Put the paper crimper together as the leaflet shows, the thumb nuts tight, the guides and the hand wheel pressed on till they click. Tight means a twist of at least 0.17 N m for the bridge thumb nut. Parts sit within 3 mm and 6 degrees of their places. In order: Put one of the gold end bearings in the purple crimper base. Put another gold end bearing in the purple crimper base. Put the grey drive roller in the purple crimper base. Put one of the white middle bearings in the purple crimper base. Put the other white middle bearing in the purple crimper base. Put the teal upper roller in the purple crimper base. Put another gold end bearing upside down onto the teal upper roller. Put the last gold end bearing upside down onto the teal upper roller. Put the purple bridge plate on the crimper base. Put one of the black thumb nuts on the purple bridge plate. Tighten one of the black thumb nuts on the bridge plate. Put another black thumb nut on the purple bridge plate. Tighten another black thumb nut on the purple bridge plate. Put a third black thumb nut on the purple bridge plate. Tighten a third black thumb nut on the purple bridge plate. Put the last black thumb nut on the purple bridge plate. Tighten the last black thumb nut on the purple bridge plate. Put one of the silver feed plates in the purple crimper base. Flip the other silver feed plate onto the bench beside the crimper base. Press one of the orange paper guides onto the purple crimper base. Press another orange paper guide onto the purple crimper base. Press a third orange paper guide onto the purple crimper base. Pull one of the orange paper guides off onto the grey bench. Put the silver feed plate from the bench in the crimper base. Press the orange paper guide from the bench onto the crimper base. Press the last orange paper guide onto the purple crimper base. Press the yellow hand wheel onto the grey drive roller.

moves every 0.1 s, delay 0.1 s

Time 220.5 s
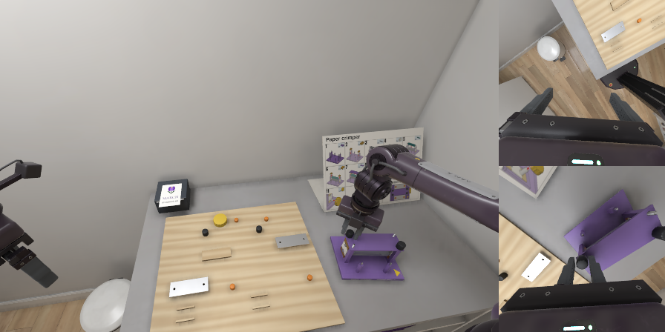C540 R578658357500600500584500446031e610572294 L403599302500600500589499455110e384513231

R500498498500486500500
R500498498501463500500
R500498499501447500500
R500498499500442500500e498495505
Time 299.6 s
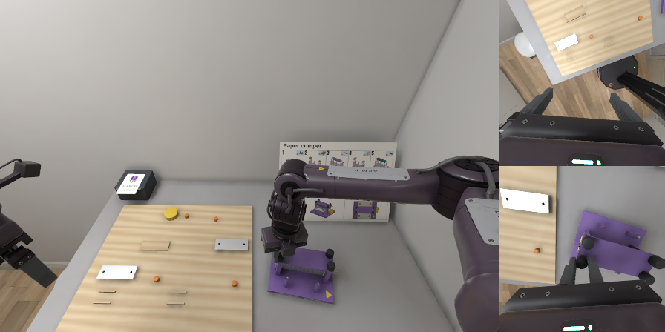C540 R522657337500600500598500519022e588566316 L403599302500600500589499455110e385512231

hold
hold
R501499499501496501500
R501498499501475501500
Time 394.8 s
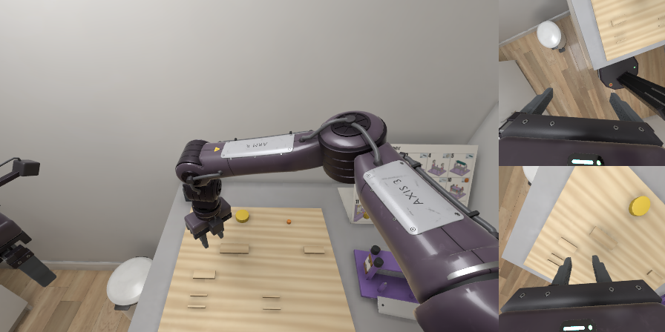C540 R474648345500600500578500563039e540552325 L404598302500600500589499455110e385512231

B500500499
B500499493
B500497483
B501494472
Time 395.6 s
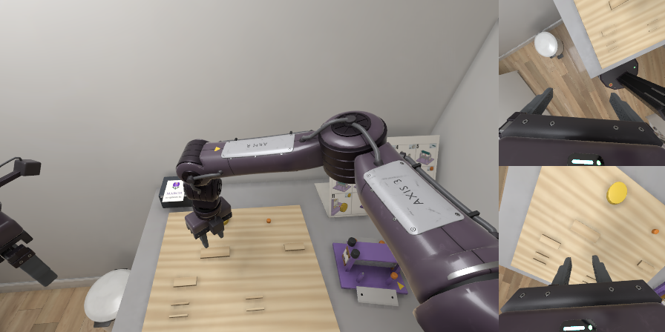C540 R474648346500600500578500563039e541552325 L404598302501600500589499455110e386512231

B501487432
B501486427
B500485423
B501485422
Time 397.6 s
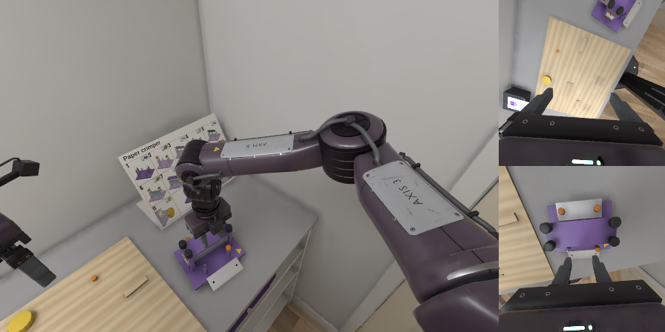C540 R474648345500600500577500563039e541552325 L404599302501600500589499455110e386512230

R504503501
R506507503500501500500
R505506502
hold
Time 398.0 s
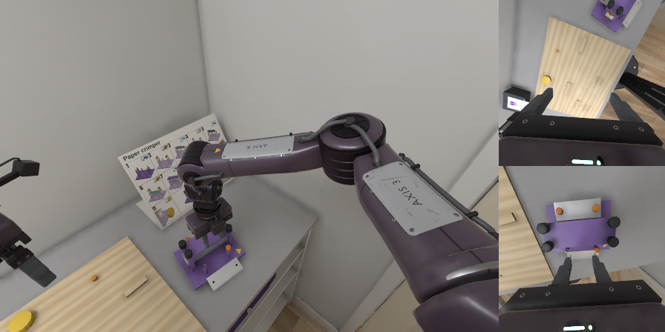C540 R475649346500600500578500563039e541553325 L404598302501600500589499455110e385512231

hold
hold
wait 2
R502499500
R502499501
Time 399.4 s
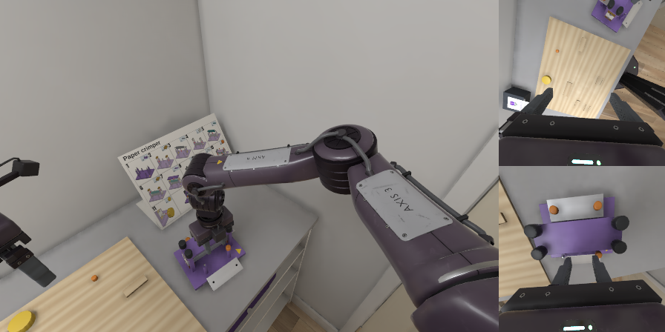C540 R475659346500600500578500562039e540558325 L404598302501600500589499455110e385512230

R495505506
R495500507
R493499509
R490499513
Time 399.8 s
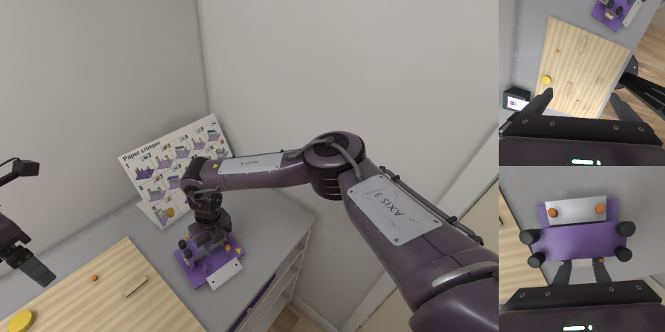C539 R473661348501600499578500563039e535561325 L403598302500600500589500455110e385512231

R488499517
R489500516
R493499513501501502497
R505497510
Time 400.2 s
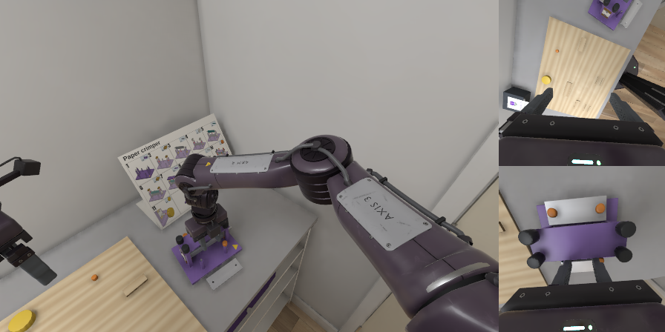C540 R470661352501600498578500563039e531562323 L403599303501600500589499455110e385512232

R517496509
R524496511502501501494e518493505
R523497510
R514498505
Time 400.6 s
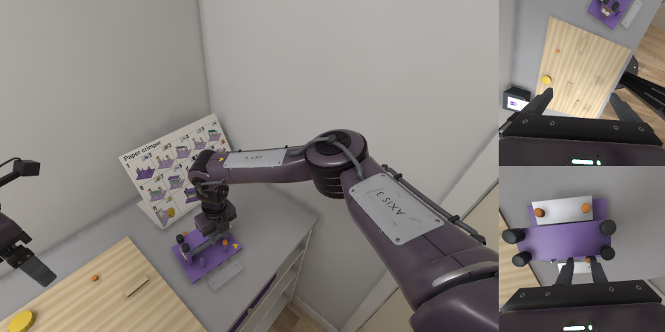C540 R477661356499600500578501562030e537560324 L404599302501600500589499455110e386512231

R505499500
hold
hold
hold
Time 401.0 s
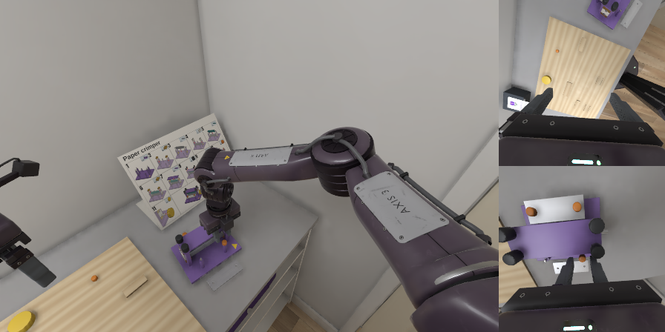C540 R479661357499600500578501562030e539559325 L404598302501600500589499455110e385512230

hold
R503501499504500503500 L510493507499497499490
R503502498509500507500 L519489517497494497466
R504503497513500510500 L532492528494491495500
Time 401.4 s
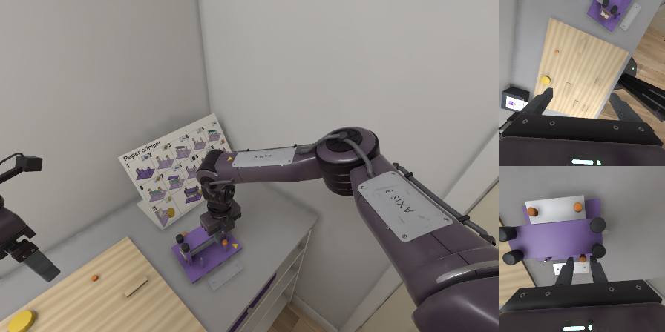C540 R480661357496600504578500562030e542559326 L406597304502600499591498458110e387512232

R504504497515499511500 L541499538493488493460
R503506498511499509500 L543509541493488493460e528507555
R502508498506500506500 L541519539494489493460e527515552
R500511498 L537528536495488493460e523524547
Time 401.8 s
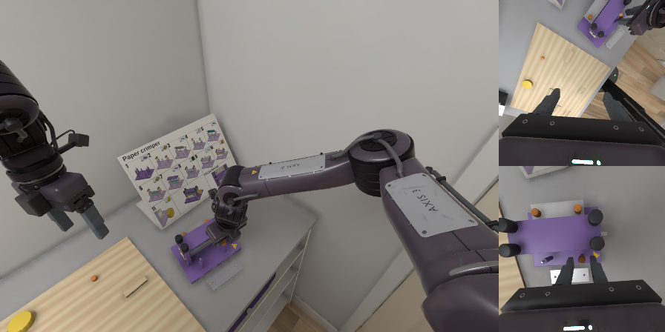C540 R480663356483596522578500563030e555561326 L422598320512599489595485474076e395511252

R500511497 L534534534496488492461e519531542
R499506498501500500500 L532537532497489491500e518536538
L532540530497489492463e519539534
L531542529498489493500e522541532
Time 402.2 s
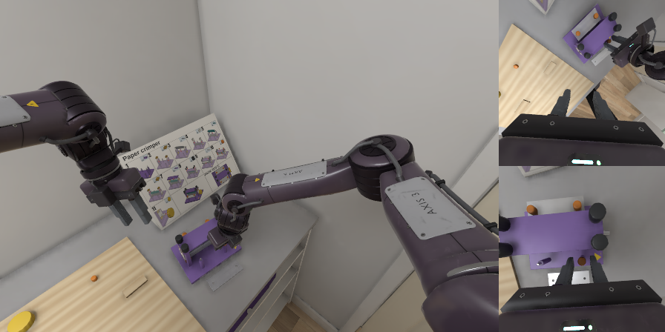C540 R480667355481595523578500563030e557563325 L438613336527595485596472492036e405523270

L530543529498490493481e527542530
L529543529498491493500
L528544529498491493491
L525545527498490494500
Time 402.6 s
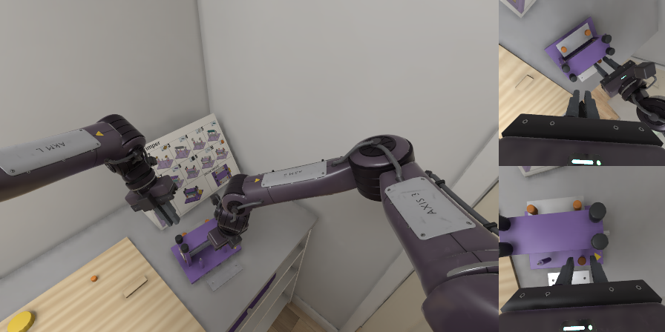C540 R480667355481595524578500563030e556563325 L451633349539591485592462508002e416541282

L522544523498491495500
L514538513500495497500
L505528504
R500499498 L498515499
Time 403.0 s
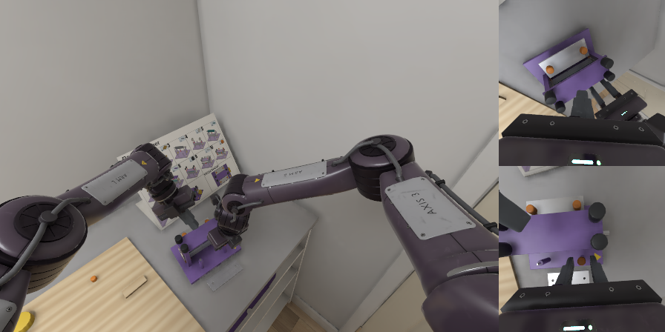C540 R480667355481595523578500563030e556563325 L460651358546588486588456518000e434562288

hold
L498499497
hold
hold
hold
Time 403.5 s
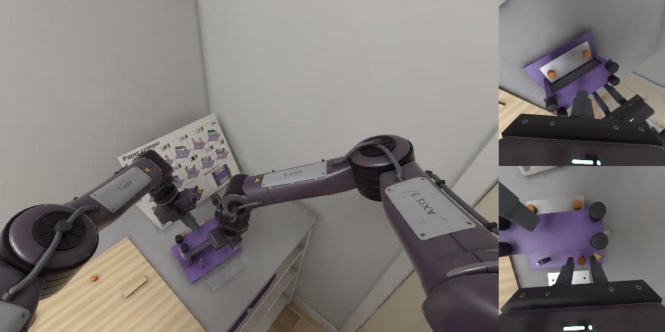C540 R480667355481595523578500563030e556563325 L459653359546588487588457518000e437566288

R499499499 L499499495
R498499498 L499498494
R498499498 L499498494
hold
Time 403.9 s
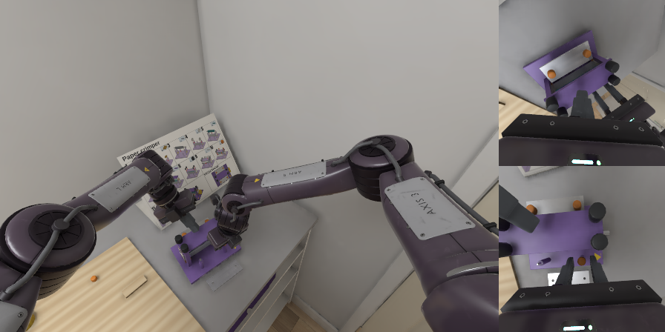C540 R479668355481595523578500563030e556563325 L459653358546588487588457518000e436565288

hold
hold
R500499499500500500478 L500505496
L500510496
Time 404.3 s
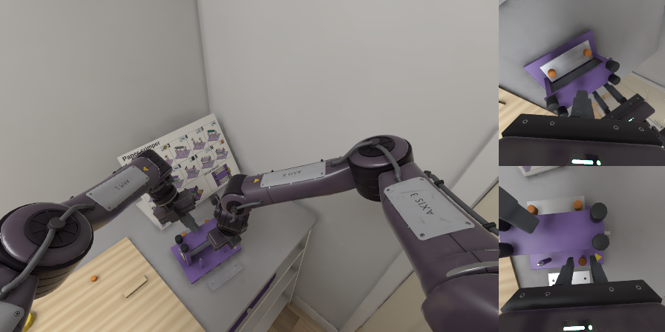C540 R479667355481595523578500563030e556563325 L459654358546588487588457518000e435565288

L500509496
L500506497
L499505497
L499506497
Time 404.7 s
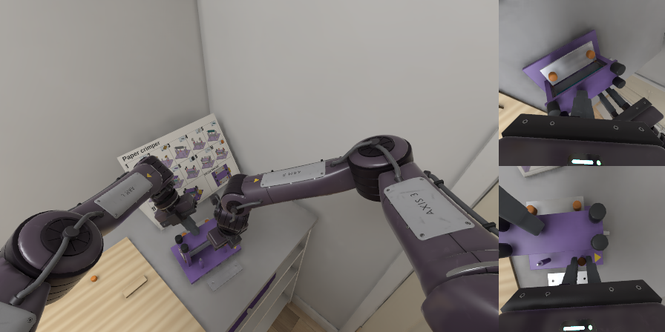C540 R479668356481595524578500562015e556563325 L459657358546588487588456518000e437568288

R499499498499500500493 L499509497
L499511497
hold
hold
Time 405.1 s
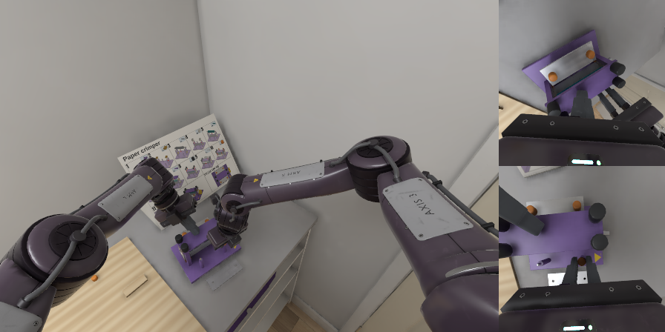C540 R479668357481595524578500562015e555564326 L459657359547588487588456518000e438570289

R499498498
R499496498
R499495498
R499493498
R499492498
R499490498
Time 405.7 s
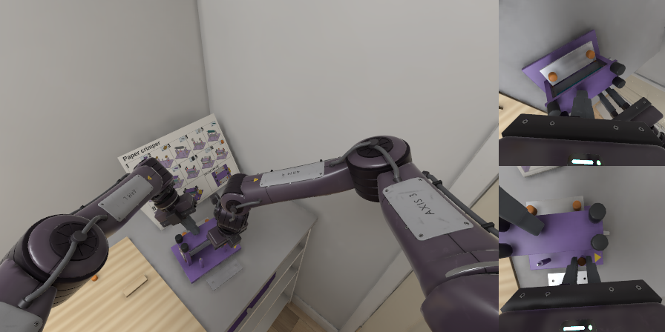C540 R479668357482595523578500562015e555564326 L459657359547587487588456518000e438570289

R499489498
R499490498
R500496500
R499497501
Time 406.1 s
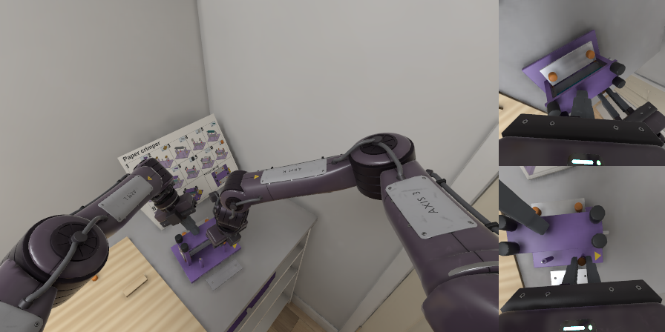C539 R479664356481595523578500563015e555562327 L458657360547588487588456518000e438570289

hold
hold
R500500501
hold
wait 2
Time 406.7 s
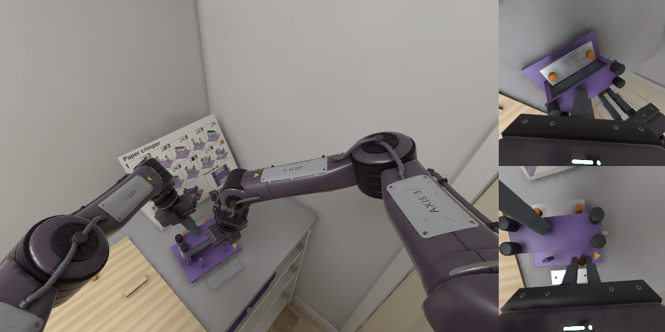C539 R479664356481596523578500562015e556562327 L459657360547587487588456518000e438571289

R499501501
R499501502
hold
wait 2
R499498500 L499507496
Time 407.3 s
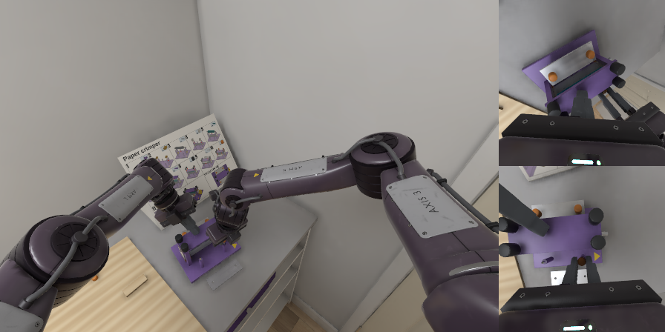C539 R479664357481596523578500562015e556562327 L459657360547587487588456518000e438571289

R501497500 L499504496
R511497497e510493500 L500499496
R524499492 L499493496
R535507489 L499480496
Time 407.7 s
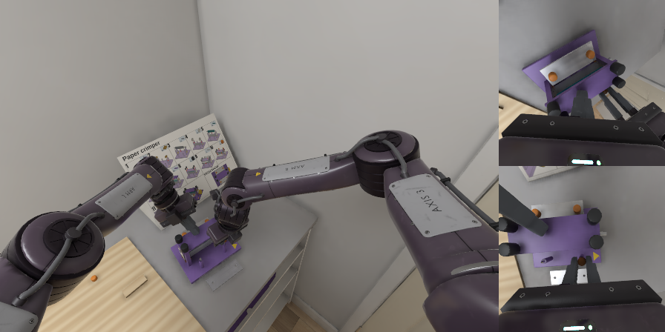C540 R481663356482596523578500562015e558560325 L459657358546588487588456518000e437568288

R541518489 L497468492
R534530494 L487463481502504503500e465462495
R521537499 L476462469503508506500
R509532501 L467464462504510507500
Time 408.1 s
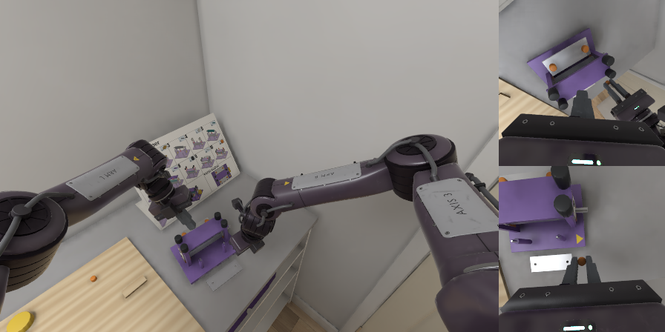C540 R496671352481596523578500562015e570562323 L456646355544589487590458515000e426556287

R503522500e494510500 L463468459504511507500
R501511499 L463469458504512507500
R501505498 L465470457504512508500
L466470458504512508500e473468468
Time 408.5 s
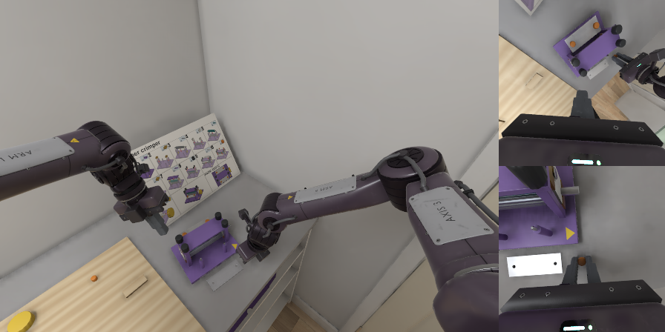C540 R500681353481596523578500562015e570567322 L442631339532594488595468497000e404539275

R501501499 L465470459504512508500e477469466
L464470459504511508500e479473464
L464470460504511508500
L464470460504511508500
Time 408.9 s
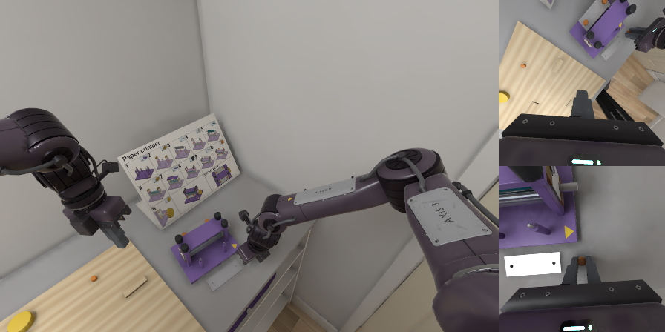C540 R500682353481596523578500562015e570568322 L427617322518598492596480478000e391526259

L464470460504511508500
L467471462504511508500
L471475466503509507500e492490464
L479482476501506505500
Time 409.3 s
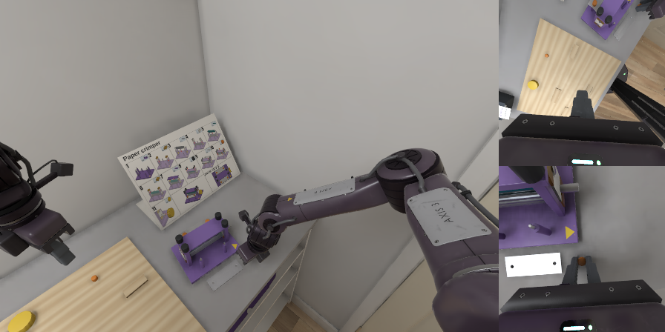C540 R500682353481596523578500562015e570568323 L412604306505600498592494461000e383520239

L487489485500504503500
L495495493
hold
L501500499500500500500
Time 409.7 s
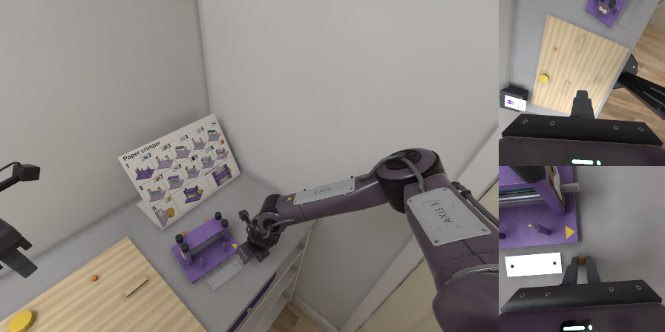C540 R500682353482596523578500562015e570568323 L405598299500600499589499455000e381518230

hold
L500499498
hold
hold
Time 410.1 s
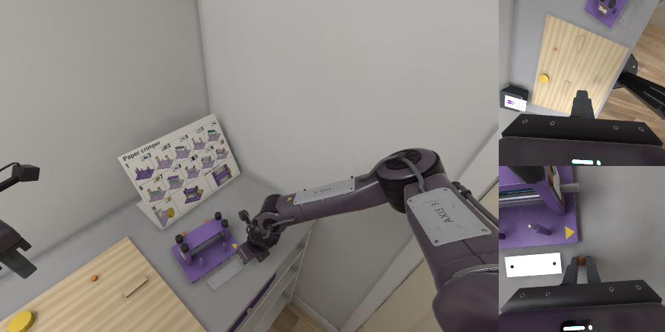C540 R500682353482596523578500562015e570568323 L405599299500600499589499455000e381518230

L502500500
R502499498 L502500501
hold
hold
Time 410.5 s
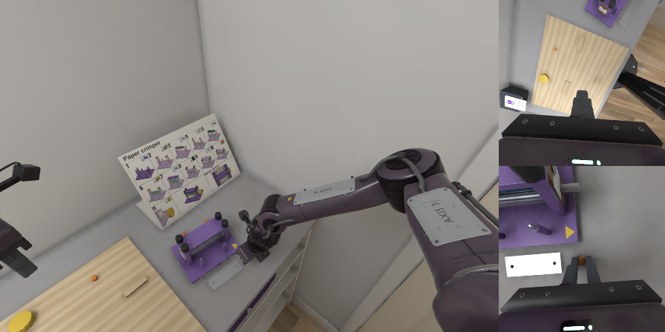C540 R500682353482596523578500562015e570568323 L405599300501600499589499455000e381518230

L501499499
hold
R500499500500500500515
hold
hold
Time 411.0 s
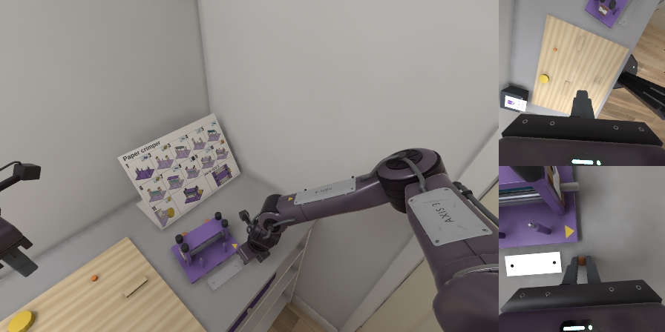C540 R500682353482596523578500562015e570568323 L405599300501600499589499455000e381518230

hold
hold
hold
R501496499
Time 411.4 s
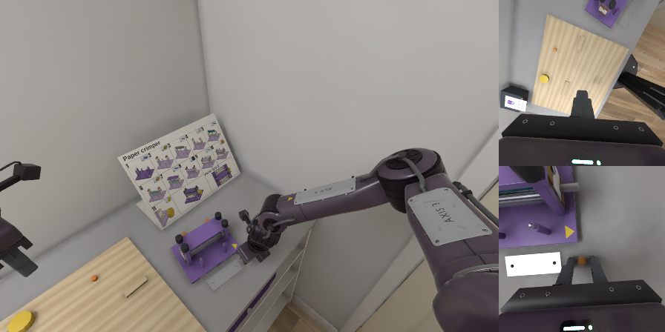C540 R500682353482596523578500562030e570568323 L405599300501600499589499455000e381518230

R501485499
R500473499
R499461497
R497456496500495499503e506475501
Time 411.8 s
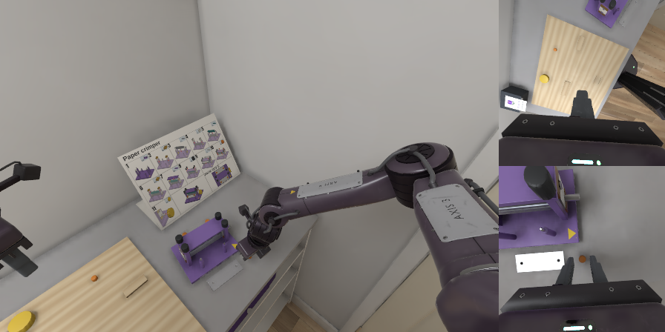C540 R500674353481596523578500562030e572565322 L405599300501600499589499455000e381518230

R494463493499484497500
R490472490498473495506
R487476489497469494500
R487478488497469494500
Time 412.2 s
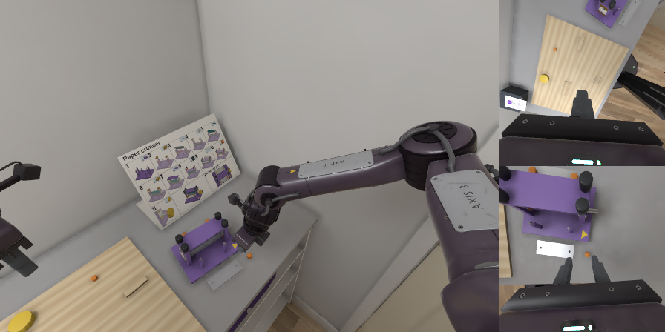C540 R496659350481597516557498582036e573555323 L405599300501600499589499455000e381518231

R487481488497469494500e480481504
R488485488497469494505e476482504
R489492488498469494500e473489504
R488499488499469495504e470492503
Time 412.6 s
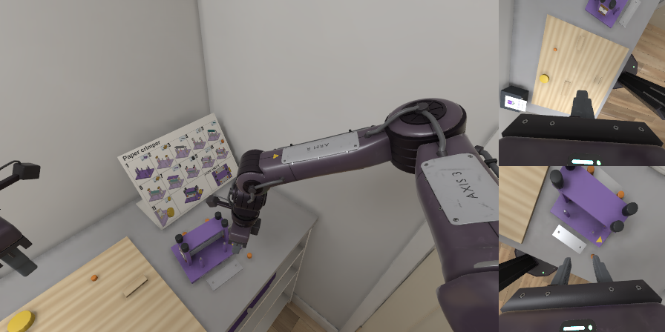C540 R491651345485599503513499599041e566547324 L405598300501600499589499455000e382518230

R488509488500469494500
R487516489502469494503
R488523489502469494500
R490530490502471495500
